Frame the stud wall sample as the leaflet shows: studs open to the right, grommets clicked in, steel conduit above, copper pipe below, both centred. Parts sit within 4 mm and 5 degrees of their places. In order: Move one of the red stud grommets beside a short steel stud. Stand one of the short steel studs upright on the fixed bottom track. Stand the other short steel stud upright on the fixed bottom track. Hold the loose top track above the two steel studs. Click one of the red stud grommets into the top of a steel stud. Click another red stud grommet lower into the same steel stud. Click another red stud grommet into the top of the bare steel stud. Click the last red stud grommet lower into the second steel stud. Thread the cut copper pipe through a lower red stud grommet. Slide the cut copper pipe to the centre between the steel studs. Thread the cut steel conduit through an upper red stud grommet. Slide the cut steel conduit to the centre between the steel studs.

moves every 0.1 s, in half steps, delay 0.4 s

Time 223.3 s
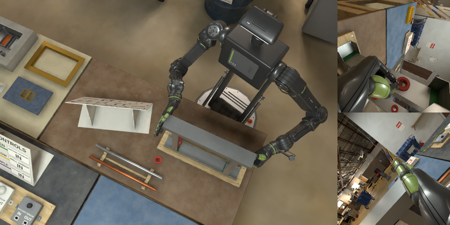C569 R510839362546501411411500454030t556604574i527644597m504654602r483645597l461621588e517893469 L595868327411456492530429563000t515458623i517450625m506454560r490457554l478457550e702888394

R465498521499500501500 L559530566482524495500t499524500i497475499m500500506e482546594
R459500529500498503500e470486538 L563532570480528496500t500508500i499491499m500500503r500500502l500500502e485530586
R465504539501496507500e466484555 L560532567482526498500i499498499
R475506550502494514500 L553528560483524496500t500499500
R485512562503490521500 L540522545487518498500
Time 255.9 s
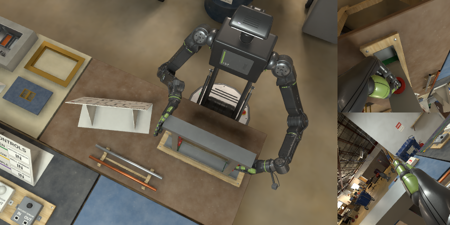C569 R510839361545501411411500455030t556604574i527644597m504654602r483645597l461621588e499896465 L588899324401498513501400498000t511456622i517451625m507455563r490457556l478458551e673886384

hold
Lt509483490i502509492m500502501
L499498503t508488494i501505497m500501499r500499498l500499498
R498498505 L512494510499500498500t504493496i501499500m500501500r500499499l500500499
R493498508 L533490517495500498500t500509503i498482509m500500502r500502502l501502502
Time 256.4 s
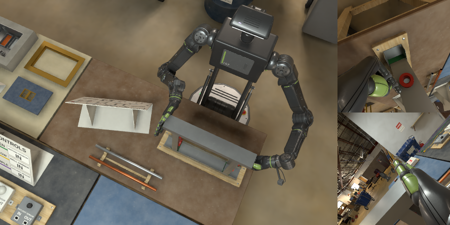C569 R511839361545501411411499455030t556604574i527644597m504654602r483645597l461621588e499896465 L594897328401498513502400498000t510439614i522475612m506453562r490457556l478458551e680886387

R484498513 L554484531487500496500t502530508i497465512m500505507r500502506l501502505
R472496516e479490524 L571480547476498492500t501534508i496461513m500503507r500502507l501502506
R462496522e471486532 L581478558468498489500t502533507i498468508m500501507r500501505e590472571
R452496524e467482541 L582476561465498488500i498478503m500500506e585468580
R440498523501496506500e459474548 L577476560468500489500t502508501i499491500r500500502l500500502e572474585
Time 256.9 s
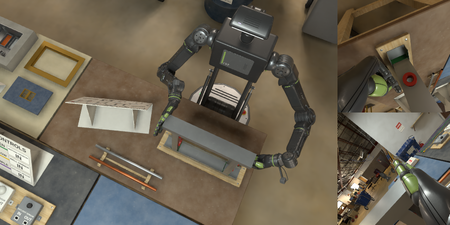C569 R509839362545501411411499455030t556604574i527644597m504654602r483645597l461621588e498895467 L601896332401501512500400503000t510446617i520464618m506453565r490458557l479460552e687884391

R432496521502494513500e451460554 L574476557468500489500r500500502e550492591
R424494518503492519500e441442561 L575478556466500490500t502500500i499499500r500500502l500500502
R417490517504488525500 L581478558466498490500i499500500r500500502l500500502
R413488519505488529500 L582478555468498489500
R418488519505488529500 L575480552470498490500
